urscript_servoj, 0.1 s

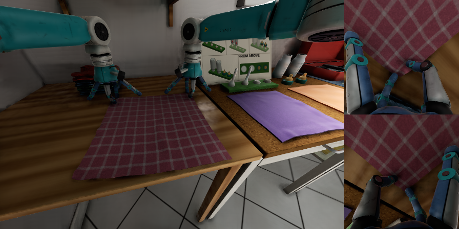R joints 71 26 -63 53 -107 83 -140, 587 -176 773, 0 0 -100, 100 -4 0, 28, tips 0 -20 123, 96 0 108, 0 21 123, -91 0 113. L joints 71 13 -48 38 57 -87 31, 599 123 773, 0 0 -100, -100 4 0, 29, tips 0 21 123, 96 0 109, 0 -21 123, -92 0 112. Torso joints 391. Base. Head -11 37. Camera 162 -17 996, 78 -16 -60, -20 -98 0
servoj([1.2349, 0.4616, -1.1046, 0.9210, -1.8726, 1.4550, -2.4382]) # right
rq_move(198) # right
set_thumb([0.000, -0.020, 0.123]) # right
set_index([0.096, 0.000, 0.108]) # right
set_middle([0.000, 0.021, 0.123]) # right
set_ring([-0.091, 0.000, 0.113]) # right
servoj([1.2429, 0.2227, -0.8403, 0.6686, 1.0025, -1.5215, 0.5326]) # left
rq_move(196) # left
set_thumb([0.000, 0.021, 0.123]) # left
set_index([0.096, 0.000, 0.109]) # left
set_middle([0.000, -0.021, 0.123]) # left
set_ring([-0.092, 0.000, 0.112]) # left
set_torso([0.391])
set_base([0.000, 0.000, 0.0000])
set_head([-0.1998, 0.6489])

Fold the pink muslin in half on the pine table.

servoj([1.2323, 0.4591, -1.1063, 0.9167, -1.8749, 1.4492, -2.4401]) # right
rq_move(195) # right
set_thumb([0.000, -0.021, 0.124]) # right
set_ring([-0.096, 0.000, 0.108]) # right
servoj([1.2467, 0.2160, -0.8403, 0.6500, 1.0023, -1.5147, 0.5241]) # left
rq_move(199) # left
set_thumb([0.000, 0.020, 0.123]) # left
set_index([0.097, 0.000, 0.109]) # left
set_middle([0.000, -0.020, 0.123]) # left
set_ring([-0.096, 0.000, 0.108]) # left
set_base([0.000, 0.000, 0.0001])
